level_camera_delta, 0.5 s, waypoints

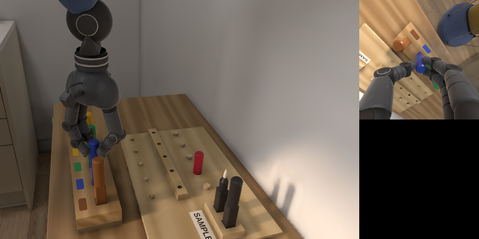R -155 378 557, -3 100 2, -91 -3 41, 9, tips 0 -17 176, 15 14 177, -15 16 177. Camera 517, 3 47 88, 100 -6 0

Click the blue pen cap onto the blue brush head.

R500487500500500500491t500519492i500487495m500485494
